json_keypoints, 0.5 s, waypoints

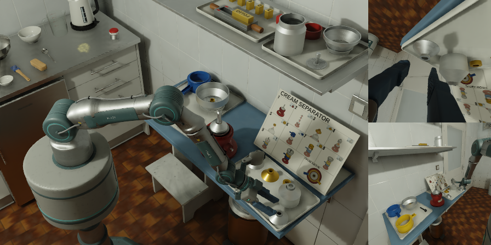R 678 -474 84, 64 -48 -60, 66 74 12, 45. Base. Camera -69 -1250 1449, 32 67 -67, 89 -46 -4
{"arm": {"points": [601.3, -416.8, 155.8, 656.6, -498.3, 79.9, 699.6, -450.4, 87.5]}, "base": [0.0, 0.0, 0.000]}

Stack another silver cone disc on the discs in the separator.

{"arm": {"points": [623.3, -437.0, 118.4, 678.7, -518.9, 43.1, 721.8, -470.9, 50.5]}, "base": [0.1, -0.1, 0.000]}
